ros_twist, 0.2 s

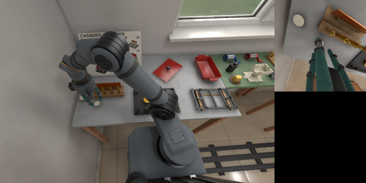R 370 405 872, 0 -1 -100, 93 -38 0, 56. Base. Head -4 58. Camera 9 164 1519, 53 -4 -85, -7 -100 0

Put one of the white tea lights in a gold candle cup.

twist: {linear: {x: 0.000, y: 0.008, z: -0.037}, angular: {x: 0.03, y: 0.00, z: 0.24}}
gripper: {position: 0.053}
cmd_vel: {linear: {x: 0.000, y: 0.000}, angular: {z: 0.00}}
head: {pan: 0.00, tilt: 0.00}
